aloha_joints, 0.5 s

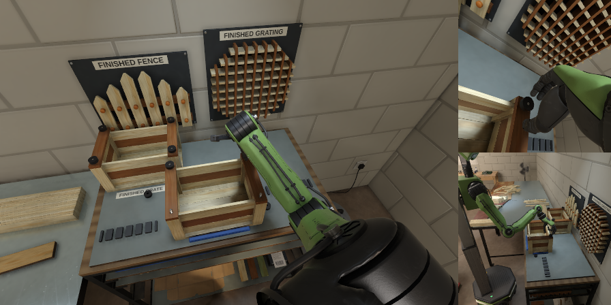R joints 18 30 102 -97 34, 518 -405 1068, -11 -12 -99, 75 -66 0, 48, tips 15 15 124, 23 77 125, 6 78 125, -10 40 66. Torso joints 876. Base. Head -35 47. Camera 116 -46 1631, 56 -39 -73, -58 -82 0
[0.321, 0.520, 1.781, -1.685, 0.600, 0.50, 0.015, 0.015, 0.124, 0.023, 0.077, 0.125, 0.006, 0.078, 0.125, -0.010, 0.040, 0.066, 0.876, 0.000, 0.000, 0.000, -0.614, 0.819]

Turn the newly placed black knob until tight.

[0.333, 0.522, 1.735, -1.605, 0.466, 0.49, 0.015, 0.016, 0.124, 0.023, 0.078, 0.125, 0.006, 0.078, 0.125, -0.010, 0.040, 0.065, 0.876, 0.000, 0.000, 0.000, -0.613, 0.819]
